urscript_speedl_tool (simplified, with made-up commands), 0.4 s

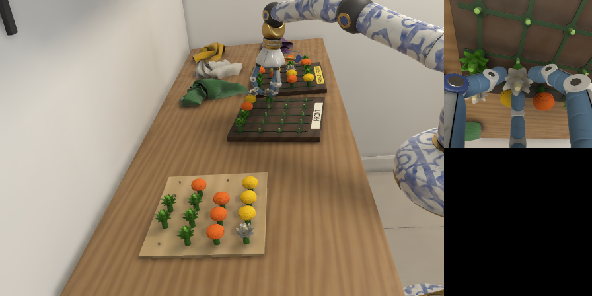R 87 581 1522, -15 99 0, -52 -8 -85, 30, tips 0 -23 146, 20 11 146, -20 11 146. Base. Camera 663, -5 45 89, 99 11 0

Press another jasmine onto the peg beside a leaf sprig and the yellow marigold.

speedl(in_tool([0.005, -0.003, 0.035, 0.01, 0.00, 0.00]), a=5)
rq_move(228)
set_thumb([0.000, 0.000, 0.000])
set_index([0.000, 0.000, 0.000])
set_middle([0.000, 0.000, 0.000])
set_base([0.000, 0.000, 0.000])
